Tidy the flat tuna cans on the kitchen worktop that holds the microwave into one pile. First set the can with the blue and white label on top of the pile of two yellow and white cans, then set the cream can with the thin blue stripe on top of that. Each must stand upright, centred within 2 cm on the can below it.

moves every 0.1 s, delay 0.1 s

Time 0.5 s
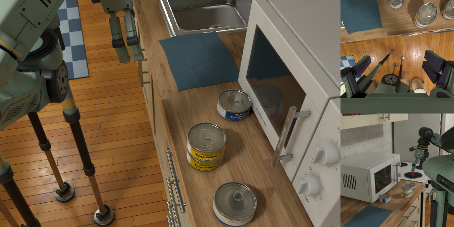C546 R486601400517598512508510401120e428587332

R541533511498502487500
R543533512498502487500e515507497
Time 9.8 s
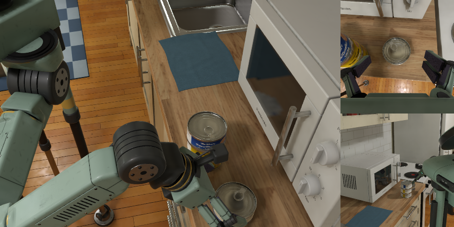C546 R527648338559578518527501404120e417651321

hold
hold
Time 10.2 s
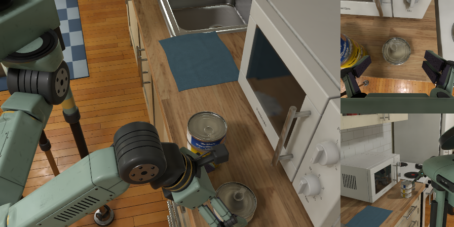C546 R528649339560578517527501404120e417651321

R517520507
R515519505500500500484
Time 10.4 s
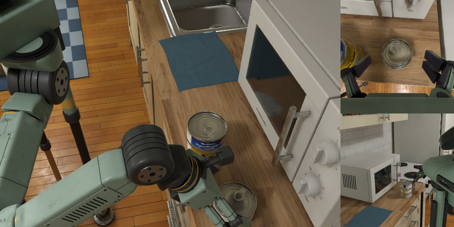C546 R532653340560578517527500404120e419653321

R510513503
R505507501
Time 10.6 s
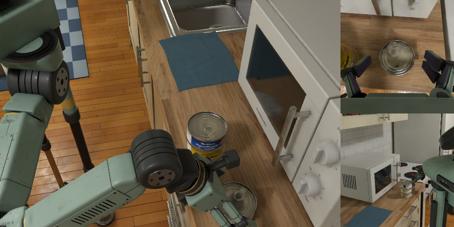C546 R534656341559579517527500404114e421654321

R502502500
hold
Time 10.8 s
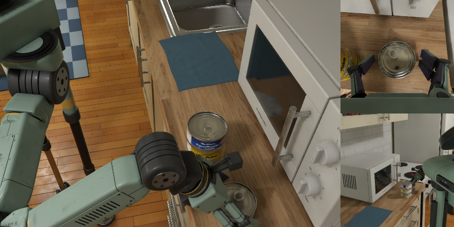C546 R535657341560578517527500404104e421655321

R500500500
hold
R499500500500500500460
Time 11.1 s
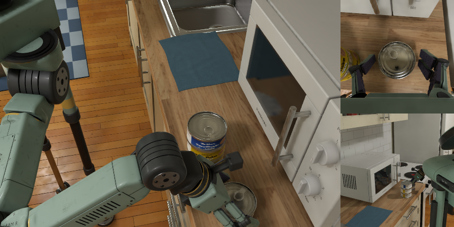C546 R535657341560578517527500404104e421655321

R500500500500500500460
R500500500500500500460
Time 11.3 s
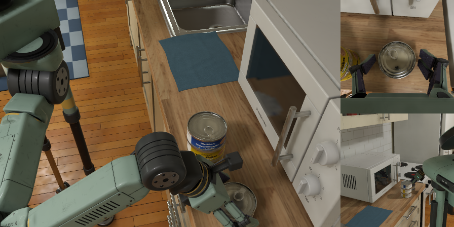C546 R535657341560578517527500404093e421655321

R500500500500500500463
hold
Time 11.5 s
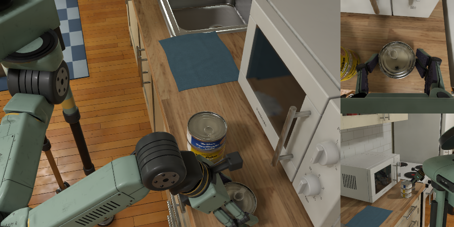C546 R535657341560578517527500404085e421655321

hold
hold
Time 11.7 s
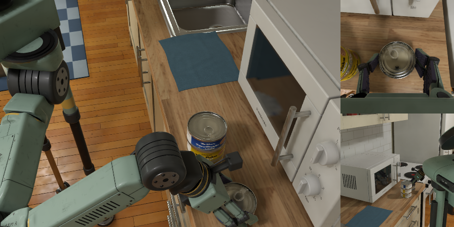C546 R535657341560578517527500404084e421655321

hold
R500498500500501500500
